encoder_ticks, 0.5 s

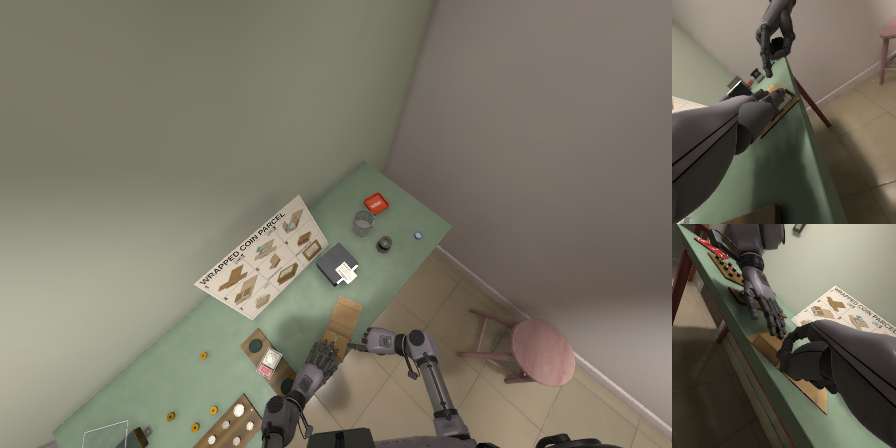R joints -31 3 95 67 -66 -107, 147 -107 895, 7 33 -94, 20 92 34, 0, tips 33 78 94, 26 110 121, 5 40 64, -11 38 58, -27 36 55. L joints -44 -7 87 84 -29 -122, 76 73 845, 21 -12 -97, -72 65 -24, 31, tips 55 -104 74, 31 -144 94, 5 -155 100, -20 -146 96, -44 -122 85. Torso joints 744. Base. Camera 219 -6 1834, 40 -4 -91, -9 -100 0
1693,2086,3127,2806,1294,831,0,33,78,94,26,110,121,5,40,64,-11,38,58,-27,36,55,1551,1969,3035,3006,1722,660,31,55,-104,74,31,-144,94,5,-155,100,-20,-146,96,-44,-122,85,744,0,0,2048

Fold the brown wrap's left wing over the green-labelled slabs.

1652,2072,3164,2749,1331,865,0,33,78,95,27,110,121,5,40,64,-11,38,58,-27,36,55,1554,1961,3033,2961,1732,692,16,55,-104,74,30,-142,98,5,-144,111,-20,-144,98,-44,-122,85,744,0,0,2048
